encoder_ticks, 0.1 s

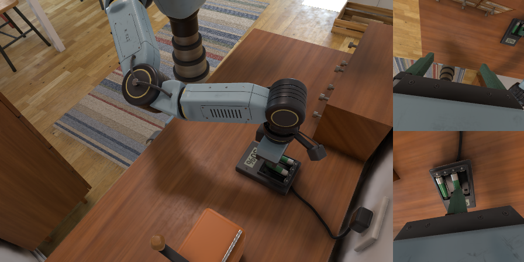R joints 57 41 -45 72 -120 101 17, 532 -369 61, -1 1 -100, 1 -100 -1, 0. L joints 116 6 -90 77 115 -98 73, 420 -31 340, 0 0 -100, 0 -100 0, 110. Torso joints 204. Camera 620 -714 640, -41 45 -79, 82 56 -11
2694,2518,1534,2864,685,3200,2247,0,3372,2112,1024,2924,3358,932,2881,110,204

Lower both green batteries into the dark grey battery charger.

2687,2515,1531,2857,681,3187,2243,0,3371,2112,1024,2923,3358,932,2881,110,204
